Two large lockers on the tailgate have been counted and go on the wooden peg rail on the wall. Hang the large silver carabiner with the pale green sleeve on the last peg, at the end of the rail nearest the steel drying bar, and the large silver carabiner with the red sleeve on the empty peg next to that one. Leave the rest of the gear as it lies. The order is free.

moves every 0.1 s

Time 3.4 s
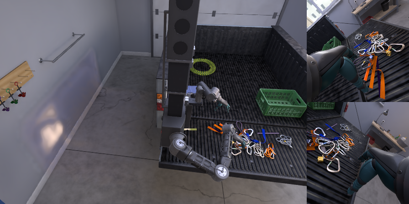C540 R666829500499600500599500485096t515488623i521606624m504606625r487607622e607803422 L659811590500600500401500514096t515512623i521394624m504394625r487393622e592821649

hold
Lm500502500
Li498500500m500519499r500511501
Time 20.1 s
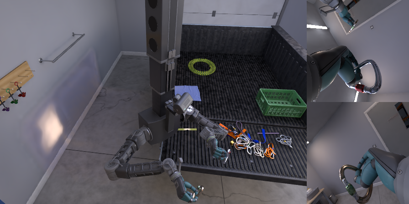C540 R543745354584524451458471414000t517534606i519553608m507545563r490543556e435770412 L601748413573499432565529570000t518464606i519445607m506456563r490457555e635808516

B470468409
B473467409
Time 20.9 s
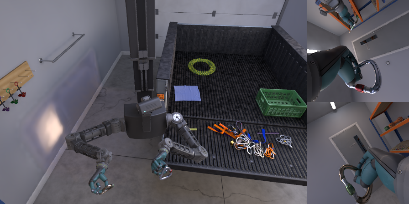C540 R425746364551524417423471444000t517534606i519553608m507545563r490543556e356770468 L503748389532499405591529531000t518464606i519445607m506456563r490457555e582808464

B492471427
B495473432
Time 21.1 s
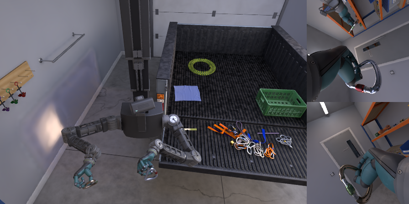C540 R402746372542524413417471452000t517534606i519553608m507545563r490543556e343770482 L483748388522499403593529521000t518464606i519445607m506456563r490457555e568808455

B496476436
B497478442
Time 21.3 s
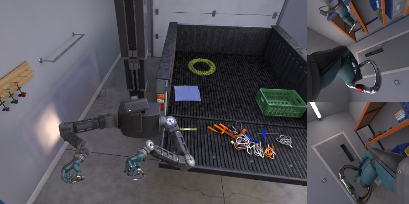C540 R383745379534524409413471460000t517534606i519553608m507545563r490543556e334770495 L465748388514499401595529513000t518464606i519445607m506456563r490457555e555808447

B499481447
B500483453
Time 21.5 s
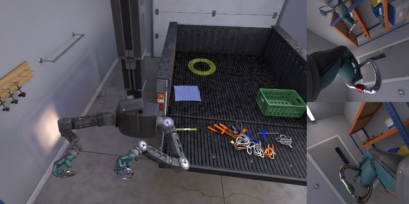C540 R368746386528524407411471466000t517534606i519553608m507545563r490543556e327770506 L450748390506499400595529506000t518464606i519445607m506456563r490457555e544808441

B500486459
B500488465
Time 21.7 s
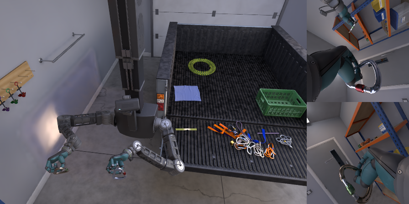C540 R357746392522524406409471471000t517534606i519553608m507545563r490543556e322770515 L439748391501499400596529501000t518464606i519445607m506456563r490457555e535808437

B500491471
Lt501486493i504516488 B501493478
